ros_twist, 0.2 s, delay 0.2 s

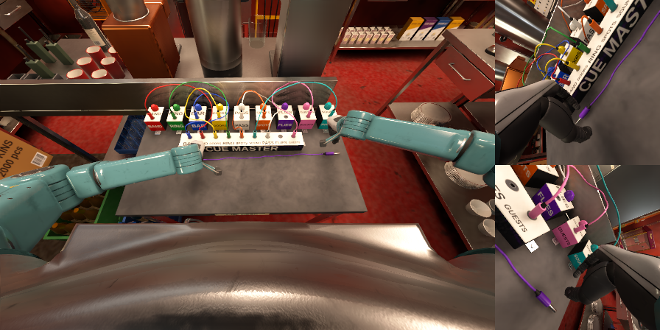R 500 -343 78, 1 -34 -94, 100 4 0, 13, tips 15 27 124, 16 67 125, 6 43 74. L 405 194 53, -2 28 -96, -100 -1 2, 26, tips 15 -19 124, 15 -76 125, 6 -43 74. Base. Head 0 62. Camera 93 0 610, 47 0 -88, 0 -100 0

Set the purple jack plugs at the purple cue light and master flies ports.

right_twist: {linear: {x: 0.000, y: 0.000, z: 0.000}, angular: {x: 0.00, y: 0.00, z: 0.00}}
right_gripper: {position: 0.013}
right_thumb: {thumb_x: 0.000, thumb_y: 0.000, thumb_z: 0.000}
right_index: {index_x: 0.000, index_y: 0.000, index_z: 0.000}
right_middle: {middle_x: 0.000, middle_y: 0.000, middle_z: 0.000}
left_twist: {linear: {x: 0.026, y: 0.009, z: 0.025}, angular: {x: 0.03, y: 0.00, z: 0.00}}
left_gripper: {position: 0.015}
left_thumb: {thumb_x: -0.001, thumb_y: 0.007, thumb_z: 0.000}
left_index: {index_x: 0.000, index_y: 0.022, index_z: 0.000}
left_middle: {middle_x: 0.000, middle_y: 0.000, middle_z: 0.000}
cmd_vel: {linear: {x: 0.000, y: 0.000}, angular: {z: 0.00}}
head: {pan: 0.00, tilt: 0.00}
